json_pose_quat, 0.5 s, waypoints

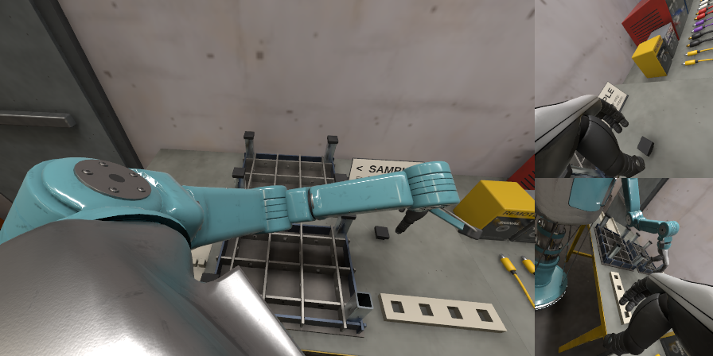R 458 -314 225, 0 0 -100, 0 100 0, 52, tips 15 13 124, 21 80 125, 4 80 125. L 556 105 156, 1 0 -100, -97 -24 -1, 53, tips 15 -13 125, 21 -81 126, 4 -81 125. Base. Head 51 44. Camera 91 64 611, 45 56 -70, 78 -63 0
{"right": {"position": [0.458, -0.314, 0.225], "rotation": [0.000, -0.001, 1.000, 0.000], "gripper": 0.052, "thumb": [0.015, 0.013, 0.124], "index": [0.021, 0.080, 0.125], "middle": [0.004, 0.080, 0.125]}, "left": {"position": [0.556, 0.105, 0.156], "rotation": [0.004, -0.786, 0.618, -0.002], "gripper": 0.053, "thumb": [0.015, -0.013, 0.125], "index": [0.021, -0.081, 0.126], "middle": [0.004, -0.081, 0.125]}, "base": [0.000, 0.000, 0.000], "head": [0.889, 0.769]}

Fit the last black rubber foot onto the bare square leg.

{"right": {"thumb": [0.015, 0.014, 0.124]}, "left": {"position": [0.588, 0.127, 0.116], "rotation": [0.000, -0.904, 0.427, 0.002], "thumb": [0.015, -0.013, 0.124]}, "head": [0.887, 0.769]}
